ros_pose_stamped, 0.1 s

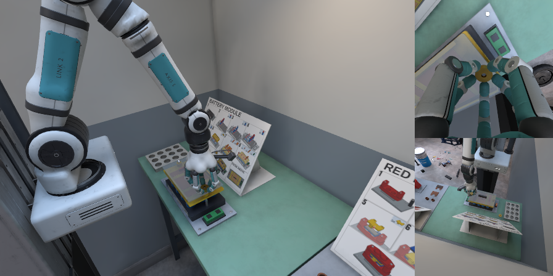R 400 -40 128, -1 0 -100, -100 -4 1, 28, tips 0 -22 147, 21 -7 146, 13 18 148, -12 18 146, -21 -6 147. Base. Camera 161 -600 656, 38 78 -49, 87 -48 -10
pose: {position: {x: 0.3996, y: -0.0404, z: 0.1281}, orientation: {x: 0.720, y: -0.694, z: -0.002, w: 0.002}}
gripper: {position: 0.0279}
thumb: {thumb_x: 0.0000, thumb_y: -0.0221, thumb_z: 0.1474}
index: {index_x: 0.0214, index_y: -0.0066, index_z: 0.1464}
middle: {middle_x: 0.0128, middle_y: 0.0177, middle_z: 0.1478}
ring: {ring_x: -0.0121, ring_y: 0.0183, ring_z: 0.1465}
little: {little_x: -0.0208, little_y: -0.0063, little_z: 0.1471}
base: {forward: 0.0000, left: 0.0000, turn_left: 0.000}

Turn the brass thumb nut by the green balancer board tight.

pose: {position: {x: 0.4023, y: -0.0339, z: 0.1491}, orientation: {x: 0.734, y: -0.679, z: -0.003, w: 0.000}}
gripper: {position: 0.0345}
thumb: {thumb_x: 0.0000, thumb_y: -0.0265, thumb_z: 0.1468}
index: {index_x: 0.0253, index_y: -0.0081, index_z: 0.1458}
middle: {middle_x: 0.0158, middle_y: 0.0215, middle_z: 0.1467}
ring: {ring_x: -0.0150, ring_y: 0.0216, ring_z: 0.1459}
little: {little_x: -0.0247, little_y: -0.0078, little_z: 0.1464}
base: {forward: 0.0000, left: -0.0002, turn_left: 0.000}
